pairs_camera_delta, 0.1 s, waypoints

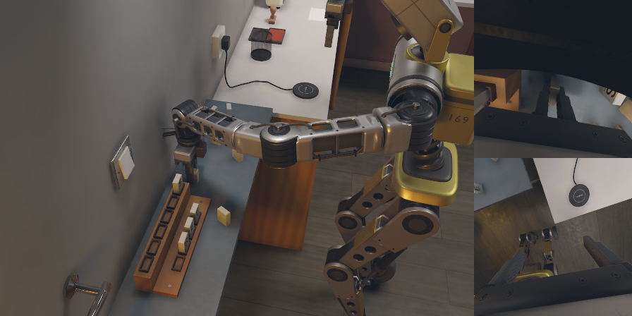R 291 -381 1437, -1 73 68, 31 -65 70, 110. L -130 40 1342, 0 73 68, 28 -65 70, 14. Camera 983, 1 -73 -68

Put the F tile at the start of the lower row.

R: position x=+0 y=+0 z=+0 rotation rx=+0.0 ry=-0.1 rz=-0.1 | L: position x=+1 y=-22 z=-30 rotation rx=+0.0 ry=+0.0 rz=+0.0 grip=-6
